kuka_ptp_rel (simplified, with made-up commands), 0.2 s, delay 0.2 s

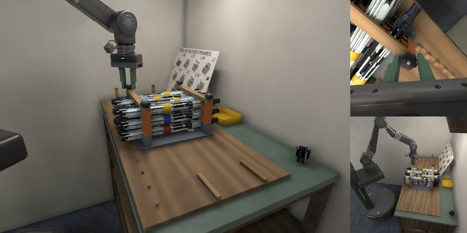R joints 26 39 83 0 57 151, 491 -287 167, 0 0 -100, -4 100 0, 31. Torso joints 443. Base. Camera -151 -734 343, 87 34 -37, 37 -93 1

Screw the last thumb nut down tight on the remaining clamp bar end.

PTP_REL {A1 0.05, A2 0.04, A3 -0.08, A4 0.01, A5 0.07, A6 -0.46}
GRIP(45.8)
